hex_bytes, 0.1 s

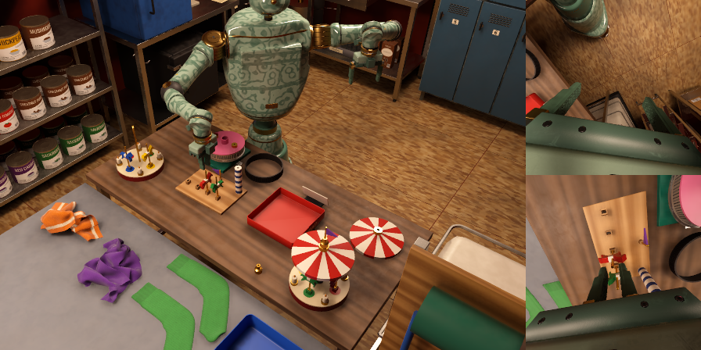R -219 1188 1440, -1 100 1, 58 0 81, 21. L 433 1011 1794, 0 100 0, 98 0 20, 110. Base. Camera 1352, 0 65 76, 100 -1 0

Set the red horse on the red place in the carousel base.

7FA80280E800800800CFF800800800800800800000800800800
